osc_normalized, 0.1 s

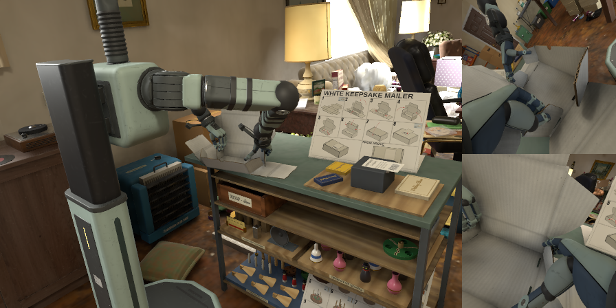R 517 -108 776, -9 56 -82, 100 5 -8, 81, tips 13 -24 96, 20 102 97, 2 107 95, -10 103 94. L 518 95 771, 7 2 -100, -7 100 1, 0, tips 13 -33 104, 18 -43 104, 4 -42 105, -11 -38 101. Base. Camera -503 -949 1283, 68 65 -35, 66 -74 -9

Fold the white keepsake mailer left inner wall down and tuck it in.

[0.000, 0.000, 0.000, 0.000, 0.000, 0.000, -1.00, 0.000, 0.000, 0.000, -0.006, 0.000, 0.000, 0.000, -0.007, 0.000, 0.000, 0.000, 0.000, 0.000, 0.000, 0.000, 0.000, 0.000, 0.000, 1.00, 0.000, 0.000, 0.000, 0.000, 0.000, 0.000, 0.000, 0.000, 0.000, 0.000, 0.000, 0.000, 0.000, 0.000, 0.000]
